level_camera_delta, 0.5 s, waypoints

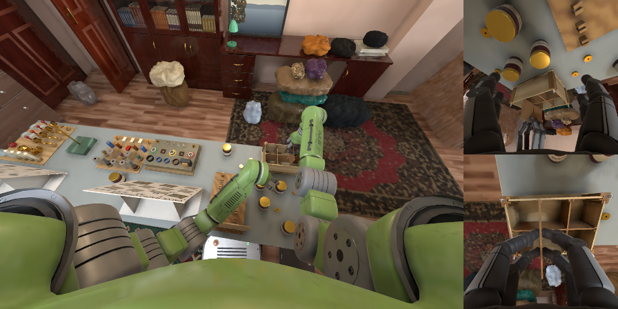R 338 714 470, 0 100 1, -99 0 12, 0, tips 18 -6 146, 18 7 146, -18 7 146, -18 -6 146. L 151 704 303, 28 91 32, -75 0 67, 126, tips 18 74 147, 18 -74 147, -18 -74 147, -18 74 147. Base. Camera 871, 0 85 52, 100 0 0

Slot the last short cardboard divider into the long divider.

R500528502498500500500t500521488i500467477m500471483r500529482 L500500500m500500500r500500500 B500500500
